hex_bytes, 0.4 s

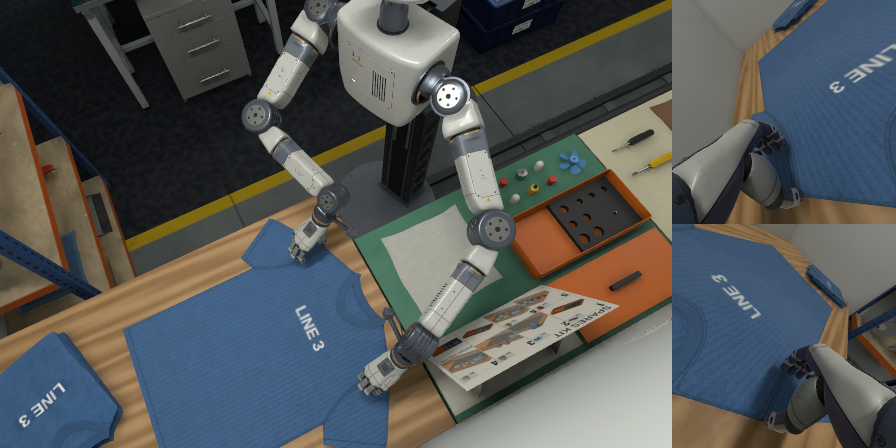R -127 1365 544, 0 100 0, -79 0 -62, 65, tips 15 7 124, 21 86 126, 4 87 125, -12 87 122, -27 86 110. L 55 1365 188, 0 100 0, 84 0 54, 65, tips 15 -7 124, 21 -86 126, 4 -86 125, -12 -87 122, -27 -86 110. Base. Camera 2201, -4 91 42, 100 4 0

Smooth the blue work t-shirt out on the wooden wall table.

7FF80084F80080080052B8008008008008008008008008008008008008008008008037FD85380080080052E800800800800800800800800800800800800800800800800800800
